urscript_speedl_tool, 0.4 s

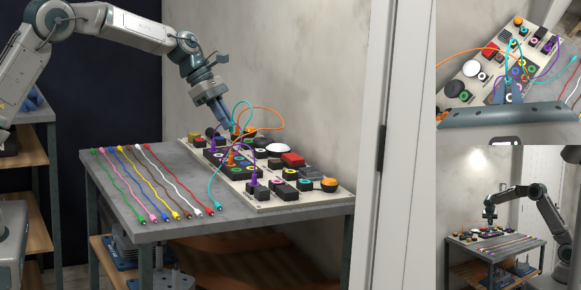R 35 486 1760, 53 81 -27, -44 -1 -90, 11. Base. Camera 606, 1 29 96, 100 -2 0

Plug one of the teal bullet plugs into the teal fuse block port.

speedl(in_tool([-0.015, -0.006, 0.097, 0.02, 0.00, -0.03]), a=5)
rq_move(255)
set_base([0.000, 0.000, 0.000])
